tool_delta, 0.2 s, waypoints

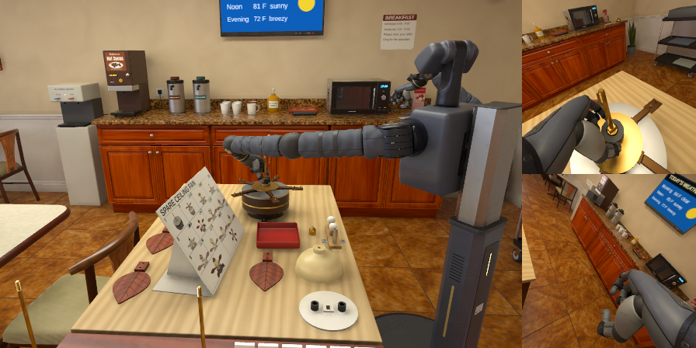R 675 263 1798, -9 98 15, -53 -17 83, 16, tips 18 25 107, 17 69 108, 7 44 74, -10 40 66, -22 39 60. L 10 519 1489, 42 89 -17, -37 0 -93, 26, tips 14 -18 124, 15 -73 125, 7 -45 63, -10 -43 56, -22 -42 51. Base. Camera 1437, 0 32 95, 100 1 0

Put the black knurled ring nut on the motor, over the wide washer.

R500500500500500500501t500499499i501500500m500500500r500500500l500500500 L500501501502500496501t500502500i501498500m500500500r500501500l501501501
